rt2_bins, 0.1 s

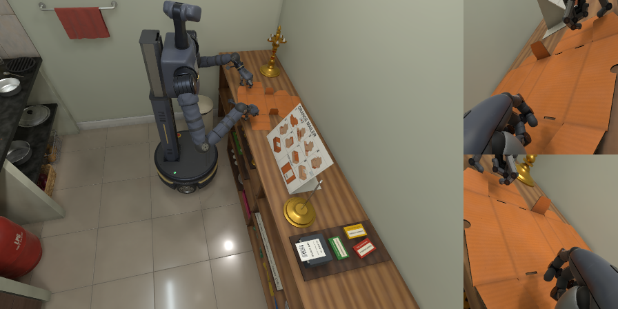R 466 -90 27, 15 14 -98, 69 69 21, 27, tips 16 18 106, 16 76 107, 6 44 75, -10 40 66, -21 39 60. L 467 206 26, 15 -14 -98, -69 70 -21, 28, tips 15 -17 106, 16 -76 107, 6 -43 75, -10 -40 66, -21 -39 59. Base. Camera 189 -1263 1186, 9 59 -80, 100 -6 7

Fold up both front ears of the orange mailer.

0 128 130 131 128 128 128 184 128 128 128 128 128 128 128 128 128 128 128 128 128 128 128 128 126 131 128 128 128 186 128 128 128 128 128 128 128 128 128 128 128 128 128 128 128 128 128 128
